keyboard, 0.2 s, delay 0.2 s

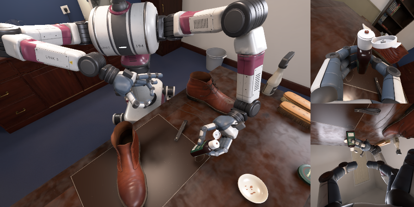R -46 379 404, 80 55 -22, 30 -7 95, 20, tips 0 -20 129, 23 103 129, 0 18 130, -23 103 129. L 137 529 284, -78 27 -57, -62 -49 61, 23, tips 0 23 144, 23 -17 146, 0 -18 146, -23 -17 146. Camera 631, -7 71 70, 100 9 0

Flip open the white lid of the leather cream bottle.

R> a45 r5 w4 e1 L> d15 f8 s24 i7 q6 j10 x15
